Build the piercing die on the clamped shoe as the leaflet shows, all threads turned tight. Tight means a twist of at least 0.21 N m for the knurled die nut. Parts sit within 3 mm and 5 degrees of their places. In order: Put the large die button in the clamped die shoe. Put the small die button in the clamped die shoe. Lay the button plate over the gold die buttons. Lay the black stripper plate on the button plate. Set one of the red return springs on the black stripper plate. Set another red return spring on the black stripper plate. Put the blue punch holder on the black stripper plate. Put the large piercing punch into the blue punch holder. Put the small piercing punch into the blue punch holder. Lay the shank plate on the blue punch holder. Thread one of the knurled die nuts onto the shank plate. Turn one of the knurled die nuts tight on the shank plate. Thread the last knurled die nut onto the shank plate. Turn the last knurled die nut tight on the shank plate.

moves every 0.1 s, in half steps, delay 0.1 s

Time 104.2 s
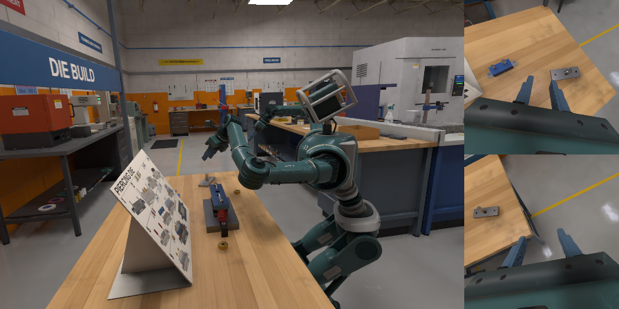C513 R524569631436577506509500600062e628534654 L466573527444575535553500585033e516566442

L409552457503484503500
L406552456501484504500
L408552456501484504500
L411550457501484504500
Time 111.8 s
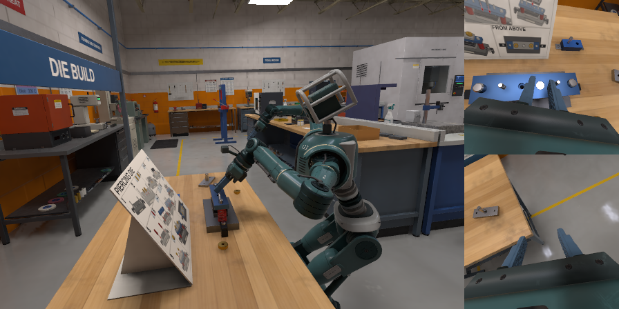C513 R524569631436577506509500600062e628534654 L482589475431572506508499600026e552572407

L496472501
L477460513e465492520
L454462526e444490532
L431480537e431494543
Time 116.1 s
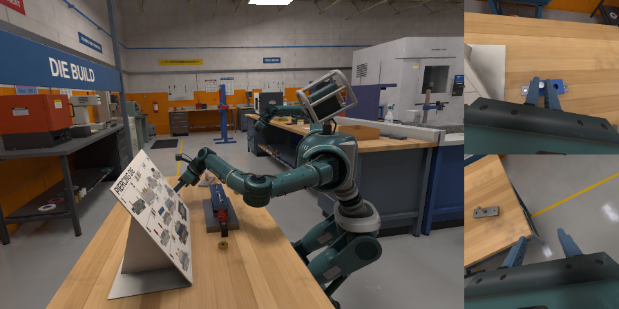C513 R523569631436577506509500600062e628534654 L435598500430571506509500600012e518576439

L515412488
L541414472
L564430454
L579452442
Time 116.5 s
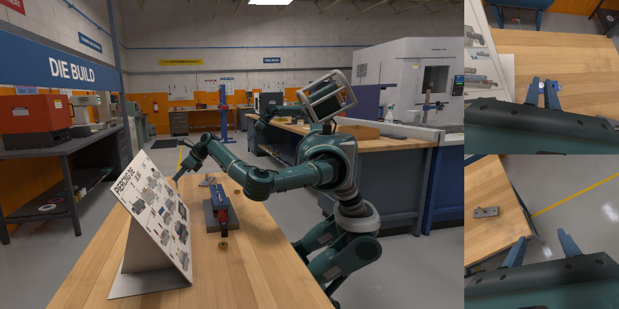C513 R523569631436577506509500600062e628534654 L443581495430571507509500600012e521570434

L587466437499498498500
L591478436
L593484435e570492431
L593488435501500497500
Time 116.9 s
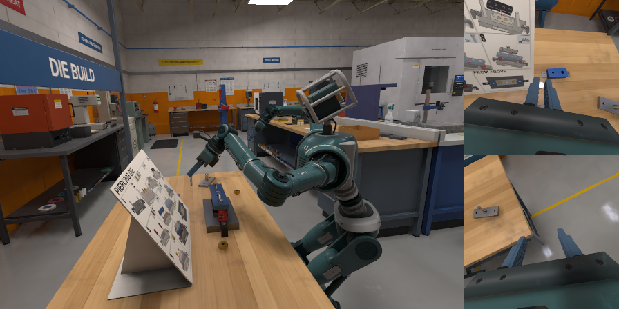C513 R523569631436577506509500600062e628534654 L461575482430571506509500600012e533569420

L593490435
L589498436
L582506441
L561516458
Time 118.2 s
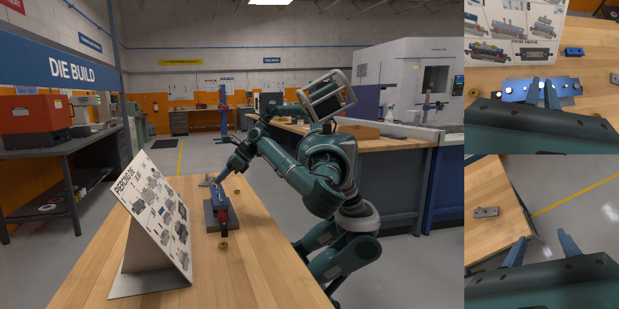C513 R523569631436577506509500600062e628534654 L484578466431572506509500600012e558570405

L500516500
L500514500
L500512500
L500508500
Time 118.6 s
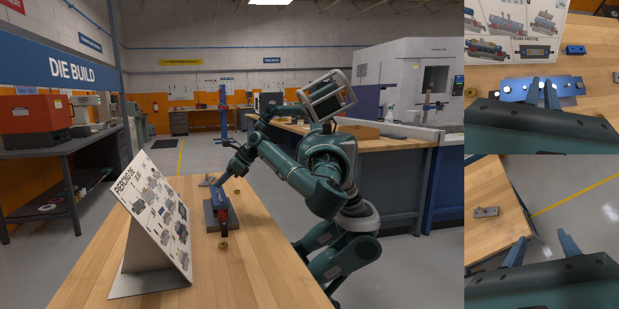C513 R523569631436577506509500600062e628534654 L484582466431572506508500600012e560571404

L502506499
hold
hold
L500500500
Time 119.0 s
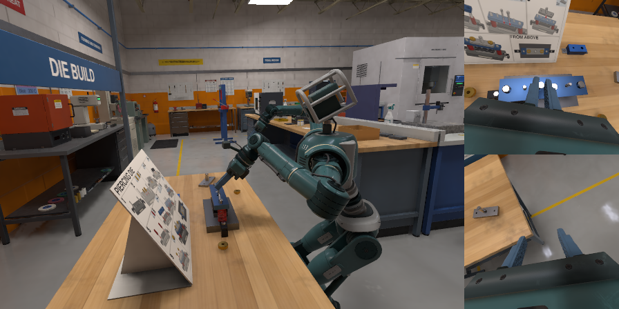C513 R523569631436577506509500600062e628534654 L484583466431572506509500600012e560571404

hold
L500506500
L500514500
L502522499
L502522499
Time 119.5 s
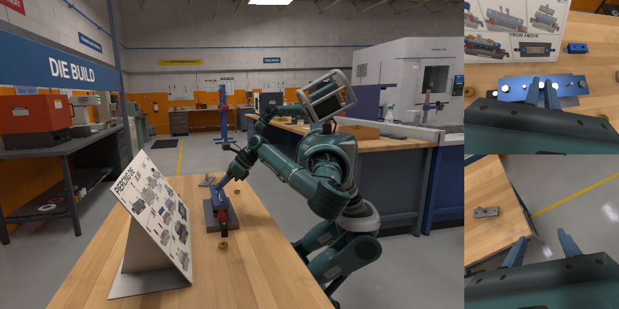C513 R523569631436577506509500600062e628534654 L484585466431572506508500600012e561571404

L502520499
L500516500
hold
hold
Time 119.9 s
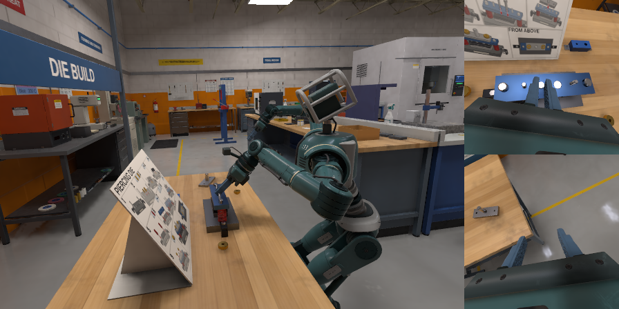C513 R523569631436577506509500600062e628534654 L484588466431572506508500600012e563571403

hold
L502500499500500500516
hold
hold
hold
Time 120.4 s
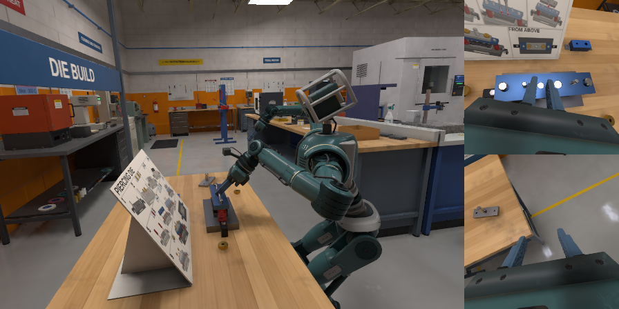C513 R524569631436577506509500600062e628534654 L484588466431572506508500600027e563571403

hold
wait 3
L498484501
L498466505
L493452533500504500500
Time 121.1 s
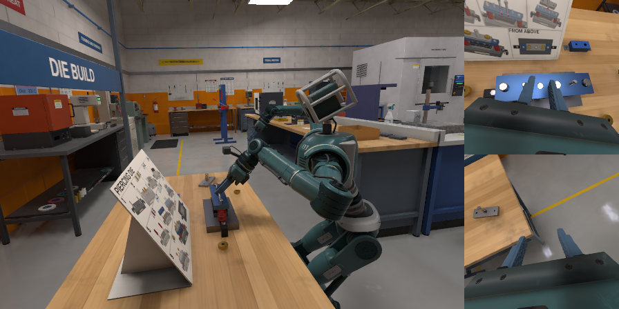C513 R524569631436577506509500600062e628534654 L484585466431572506508500600028e561571404

L485452563499508498500
L479466591499510496500
L476484607499510496500e392486564
L477498615499512498500e400484574
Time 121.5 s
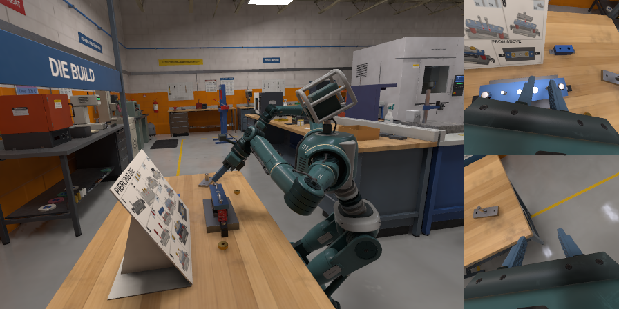C513 R523569631436577506509500600062e628534654 L480578484433573510515500599028e541569414

L477502614499512498500e411488576
L475504616500512496500e417492580
L475504616500512496500e426488588
L477504614499512498500
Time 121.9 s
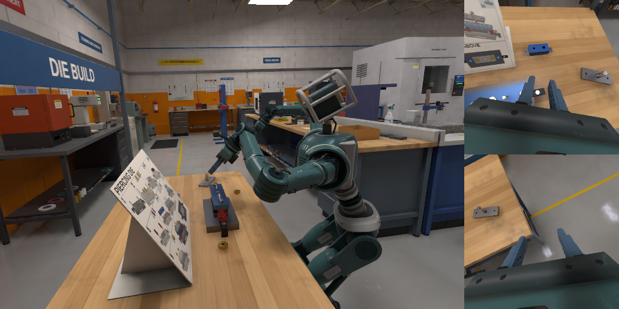C513 R523569631436577506509500600062e628534654 L475579508436575515523500597028e523567431

L477504614499512498500
L477504614499512498500
L477506614499512496500
L475506614499512498500
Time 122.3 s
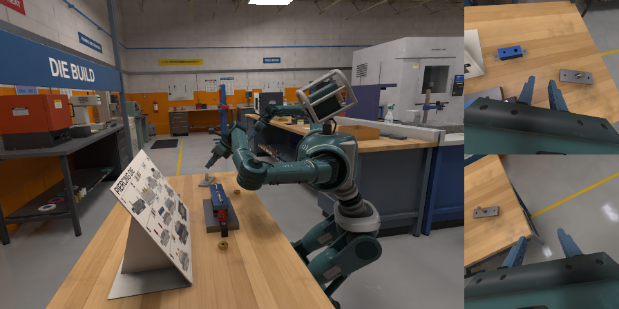C513 R524569631436577506509500600062e628534654 L470580531440577520532500595028e512565451

L475506614499512498500
L476512612499512498500
L477520609499512498500
L479540598499512498500
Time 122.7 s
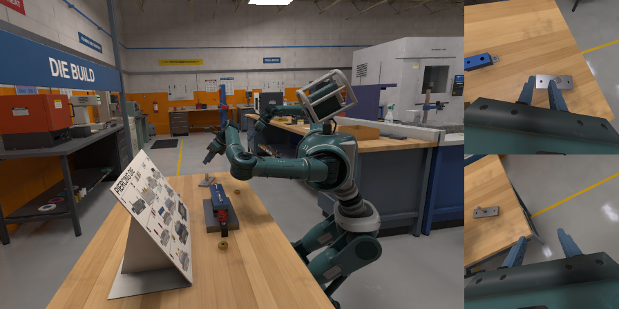C513 R524569631436577506509500600062e628534654 L465583555443579524539501592028e508564472

L482554582501510497500
L489554549501508497500
L496542519500506500500
L499524503500504500500
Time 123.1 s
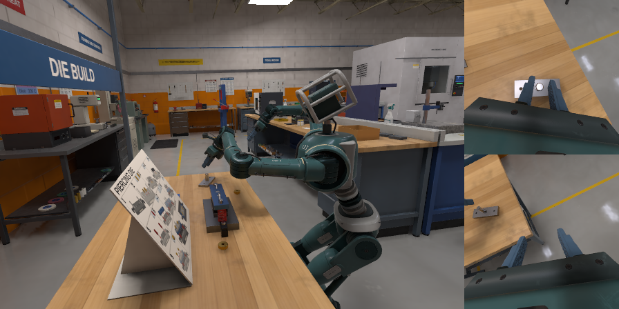C513 R523569631436577506509500600062e628534654 L463593567446580527545500589028e507569481

hold
hold
hold
L502518499500500500514
L503534501
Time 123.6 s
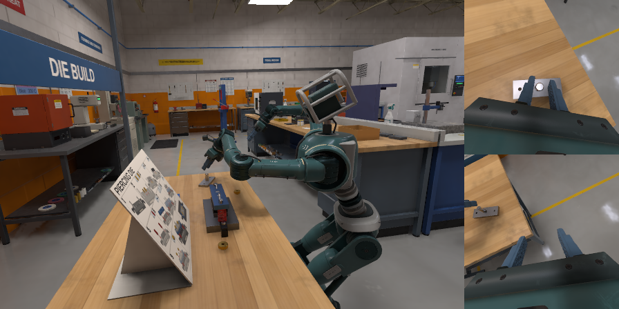C513 R524569631436577506509500600062e628534654 L463594567446580527545500589028e507570481

L503548501
L500550500502500499500
L500546500
L500530500e500506494
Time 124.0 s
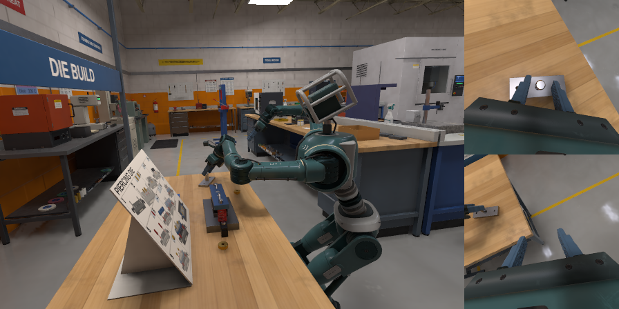C513 R524569631436577506509500600062e628534654 L463604567447580527545500589042e507575480

L502514499e500502496
L500504500e500500496
hold
hold
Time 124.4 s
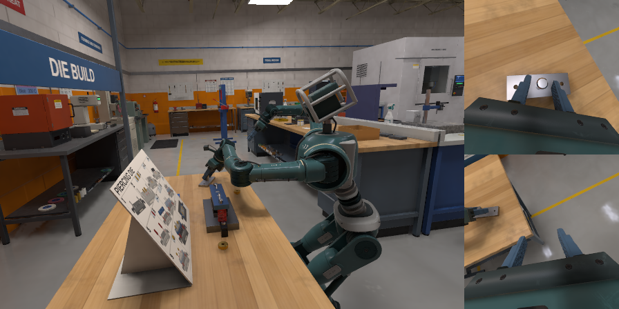C513 R524569631436577506509500600062e628534654 L463607567447580528545499589042e507575479

L500498500500500500460
L500498500500500500460
L500500500500500500460
L500500500500500500467
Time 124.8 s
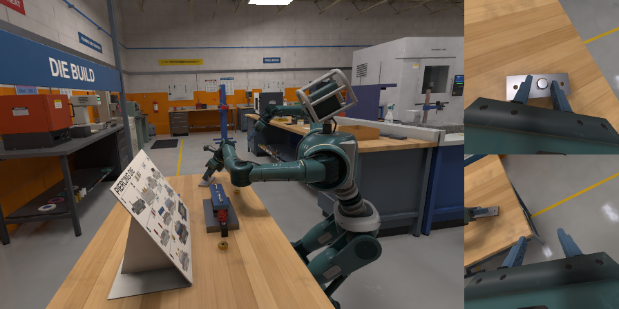C513 R523569631436577506509500600062e628534654 L463607567447580528545499589029e507575479

hold
hold
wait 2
L500486500
L501466497
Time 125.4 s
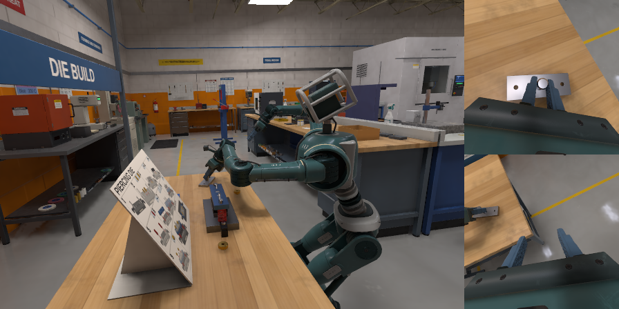C513 R523569631436577506509500600062e628534654 L463607567447580528545499589020e507575479

L501434487501496502500
L506412470501494502500
L513410444501490502500
L518424423501490502500
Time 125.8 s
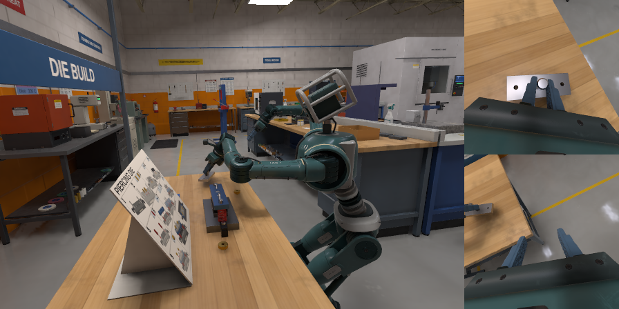C513 R523569631436577506509500600062e628534654 L464594563446580526543500590020e507568476

L519442407501490502500
L518454401500488500500
L521462398500488500500
L521466398500490500500
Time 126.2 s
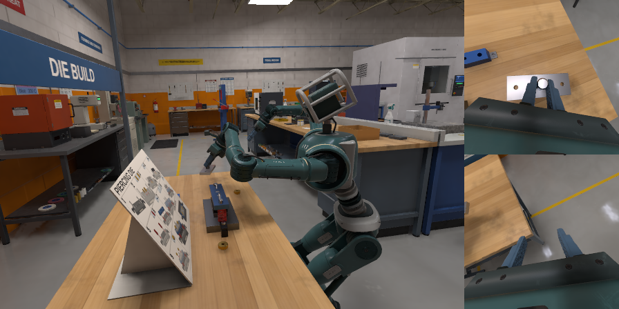C513 R523569631436577506509500600062e628534654 L468583544444580521535500594020e510564460

L522468395500490500500
L521468396501488502500
L521468396501488502500
L522468395500488500500
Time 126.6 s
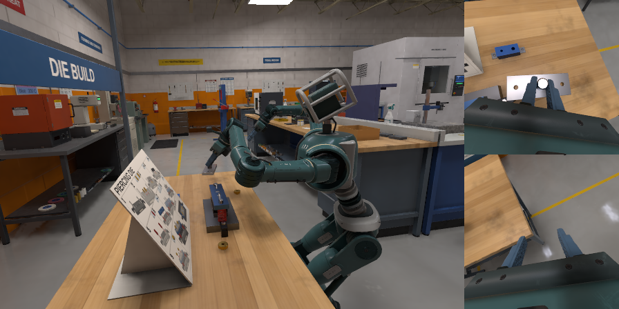C513 R523569631436577506509500600062e628534654 L472577523442580517528500596020e516564443

L522468395500488500500
L522468395500488500500
L521468396500490500500
L520470394498490501500
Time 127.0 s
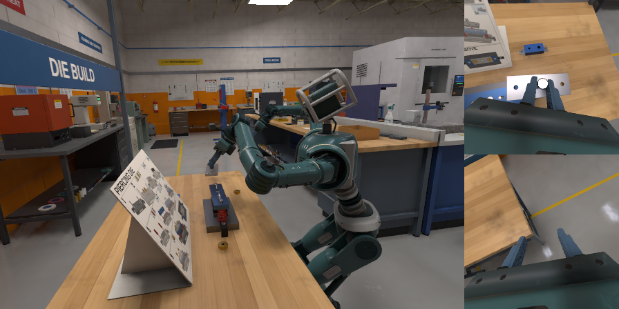C513 R523569631436577506509500600062e628534654 L477571501442580513521500598020e526564428

L522474393499488503500
L522484395501488502500
L520506405500490500500
L518528418500490500500
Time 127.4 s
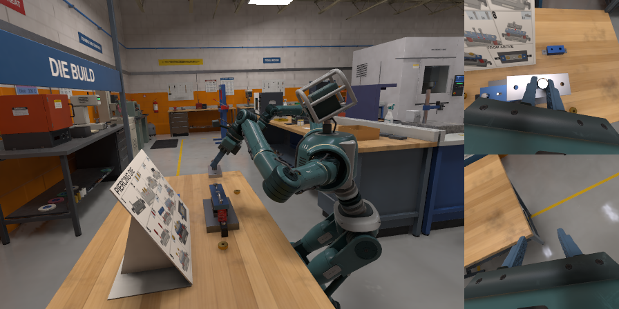C513 R523569631436577506509500600062e628534654 L481567479440580508513500599020e539566415

L511536451500492500500
L506530481
L502518499
hold
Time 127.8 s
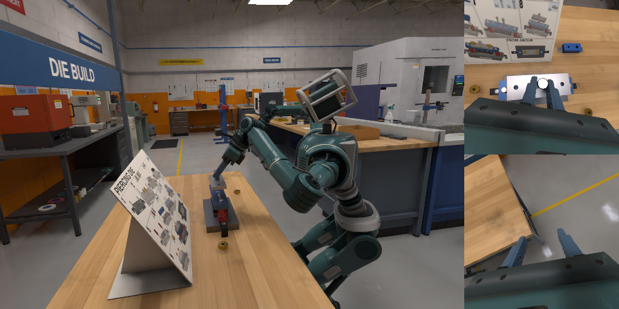C513 R523569631436577506509500600062e628534654 L483575470440580506509500600020e547569410

L502496499
hold
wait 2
L503500501
L503504503
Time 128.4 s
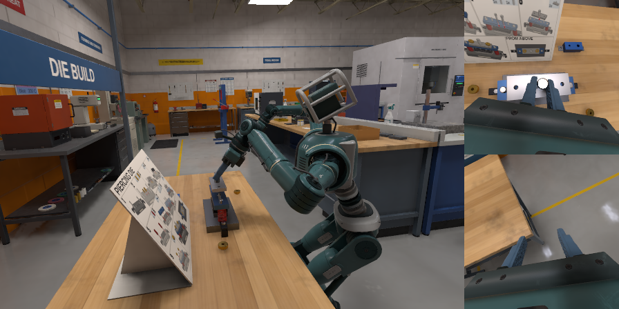C513 R523569631436577506509500600062e628534654 L483575470440580505509500600020e547569410

L503512503
L503516501
L504522499
L504524499
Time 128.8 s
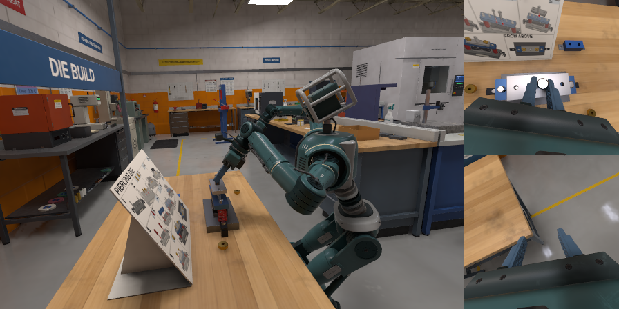C513 R523569631436577506509500600062e628534654 L483579471440580505509500600020e549570409

L503522501
L503514501
L502506499
hold
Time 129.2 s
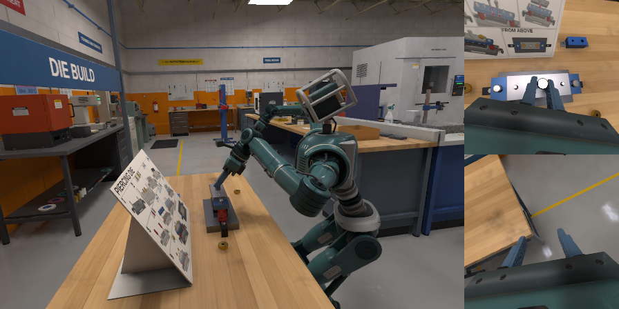C513 R523569631436577506509500600062e628534654 L483583471440580505509500600020e551570408

hold
hold
L501500502500500500523
hold
hold
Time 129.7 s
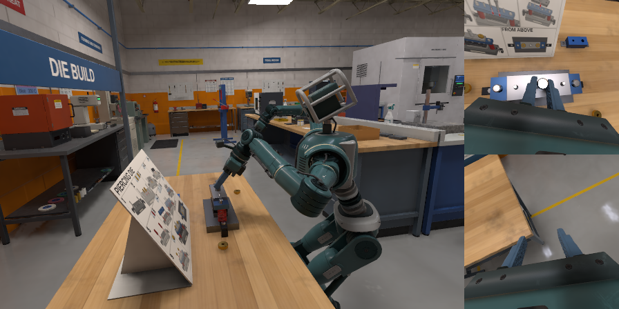C513 R523569631436577506509500600062e628534654 L483583471440580506509500600025e551570408

hold
hold
hold
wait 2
L499480496500498494506
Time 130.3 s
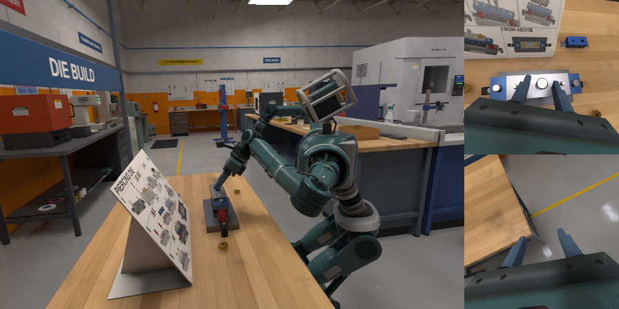C513 R523569631436577506509500600062e628534654 L483584471440580505509500600043e551570408

L499456492498496488500
L493434475498492484500
L485430454498490477500e464474524
L475460428499488475500
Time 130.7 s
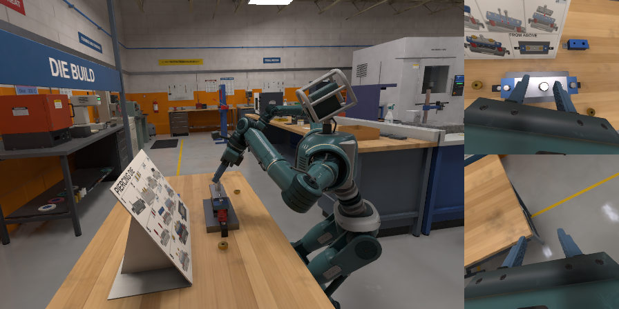C513 R524569631436577506509500600062e628534654 L482572466449586502504500600049e543567412

L471502411499488475500
L474538403499490475500
L480550403499490475500
L494556406499490475500
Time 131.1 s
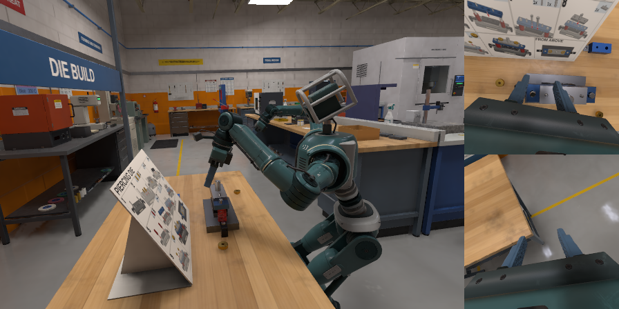C513 R523569631436577506509500600062e628534654 L477577447467594500497499600049e545568411

L508560409500490477500
L527562413500488477500
L542562418502488476500
L553566425503490473500
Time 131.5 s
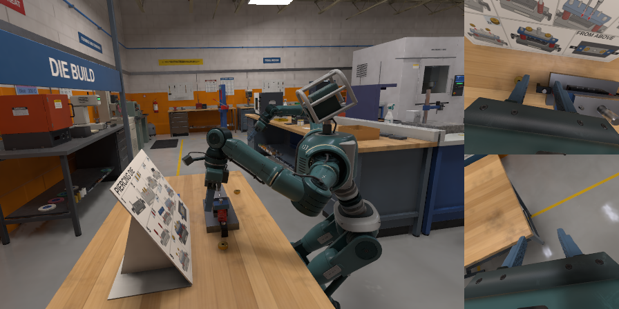C513 R523569631436577506509500600062e628534654 L482589429484599498489500599049e553571407

L554568433503490475500
L540562453501492480500
L524550474501494485500
L509530490
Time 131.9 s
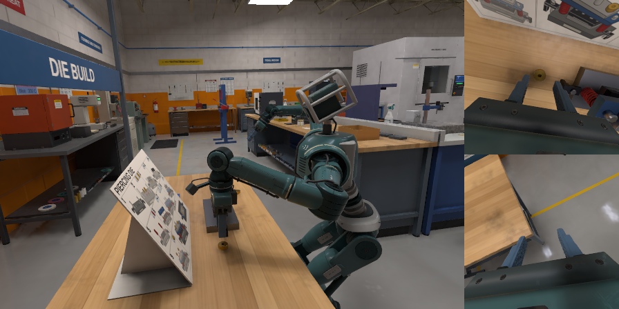C513 R524569631436577506509500600062e628534654 L490602418499600500484500599049e561572404

hold
hold
hold
L499510503
L499522503
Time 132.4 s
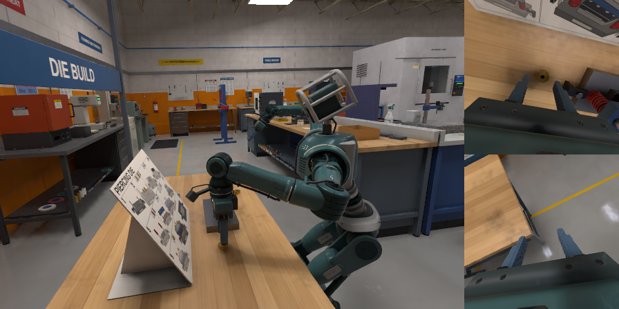C513 R523569631436577506509500600062e628534654 L491603418500600500483500599049e561572404

L501532502502498499500
L501534502
L501530502
L501522502
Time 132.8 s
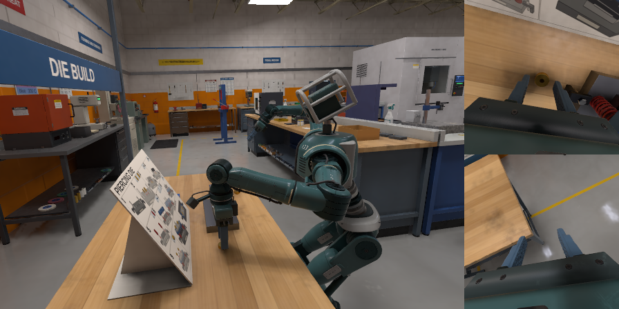C513 R524569631436577506509500600062e628534654 L491610418500600501482500598049e563572403

L500510500
hold
hold
L500500500
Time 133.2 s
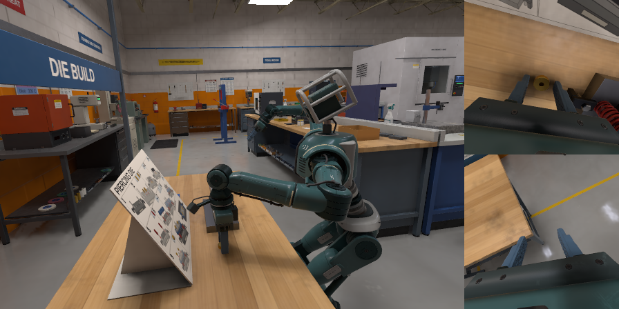C513 R523569631436577506509500600062e628534654 L491612418500600501482499598049e563572403

L500500500500500500460
L500500500500500500460
L500500500500500500460
L500500500500500500464
hold
